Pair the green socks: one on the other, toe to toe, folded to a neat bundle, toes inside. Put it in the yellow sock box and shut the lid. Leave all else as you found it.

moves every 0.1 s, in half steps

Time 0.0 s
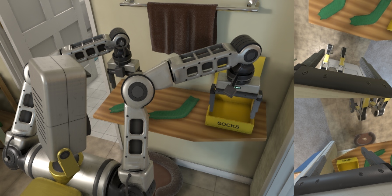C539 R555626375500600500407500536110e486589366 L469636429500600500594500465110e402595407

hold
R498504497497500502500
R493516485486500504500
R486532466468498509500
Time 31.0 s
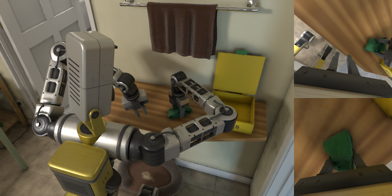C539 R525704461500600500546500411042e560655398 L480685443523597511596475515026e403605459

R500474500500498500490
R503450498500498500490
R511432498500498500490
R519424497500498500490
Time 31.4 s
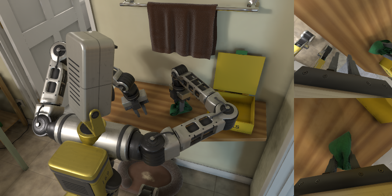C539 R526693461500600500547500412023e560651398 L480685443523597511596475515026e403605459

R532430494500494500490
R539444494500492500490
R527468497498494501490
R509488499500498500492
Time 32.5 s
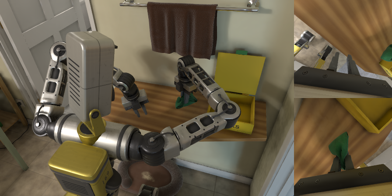C539 R532683460500600500551500414012e561647396 L480685443523597511596475515026e403605459

hold
R528492496500494500500
R560482490500488500500
R590476486500484500500
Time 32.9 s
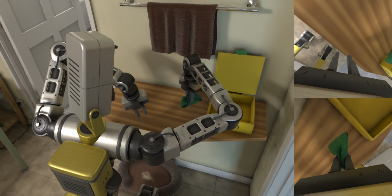C539 R538682459500600500554500416012e561647394 L480685443523597511596475515026e403605459

R605478483500480500500
R614484482502478499500e511494465
R616490481502476499500e508490471
R617498483499476498500
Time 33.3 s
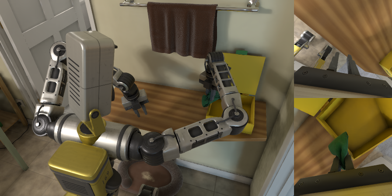C539 R565678455499600500568501427012e564646387 L480685443523597511596475515026e403605459

R617508483499478498500
R610528483501478497500
R595550485502480499500
R557578493500488500500
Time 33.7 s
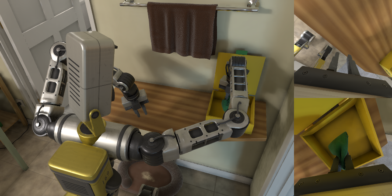C539 R587685451499600500578501437012e564648385 L480685443523597511596475515026e403605459

R522594498499494498500
R503584501
R498560501
R498530501
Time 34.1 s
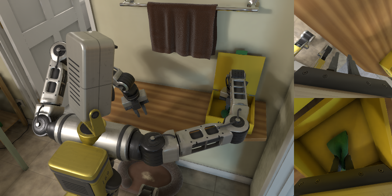C539 R588701451500600500579499438012e565653383 L480685443523597511596475515026e403605459

hold
hold
R500504500
R500500500500500500540
R500486500500500500540
